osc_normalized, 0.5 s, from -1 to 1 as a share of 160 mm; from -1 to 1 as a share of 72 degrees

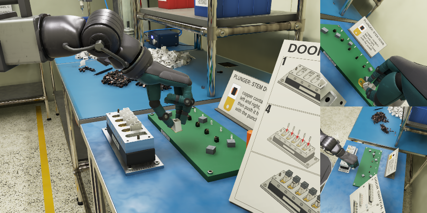R 669 -197 101, 13 -13 -98, 98 15 11, 10, tips 15 35 122, 24 61 122, 6 59 123, -8 29 66, -17 31 58. Base. Camera 420 -818 368, 31 89 -34, 94 -34 -4

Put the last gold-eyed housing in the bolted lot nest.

[-0.196, 0.138, 0.035, 0.027, -0.041, 0.629, 1.00, 0.000, 0.000, 0.000, 0.000, 0.000, 0.000, 0.000, 0.000, 0.000, 0.000, 0.000, 0.000, 0.000, 0.000, 0.000, 0.000, 0.000, 0.000]
